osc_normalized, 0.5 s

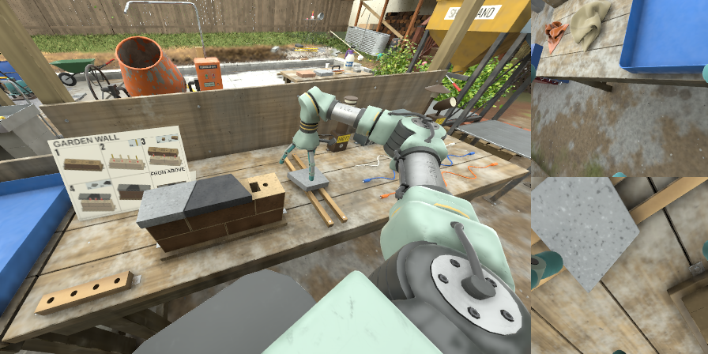R 488 -477 943, 0 0 -100, -21 98 0, 134, tips 0 -60 147, 71 41 147, -72 41 147. L 374 569 1167, 67 47 -57, 37 -88 -29, 142, tips 0 82 146, 71 -41 147, -71 -41 147. Base. Head -33 41. Camera 96 -47 1372, 63 -41 -66, -55 -84 0

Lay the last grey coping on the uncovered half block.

[-0.031, -0.389, -0.223, 0.002, -0.004, -0.524, -0.88, 0.000, 0.000, 0.000, 0.000, 0.000, 0.000, 0.000, 0.000, 0.000, 0.000, 0.000, 0.000, 0.000, 0.000, 0.000, -1.00, 0.000, 0.000, 0.000, 0.000, 0.000, 0.000, 0.000, 0.000, 0.000, 0.000, 0.000, 0.000, 0.000, 0.000]
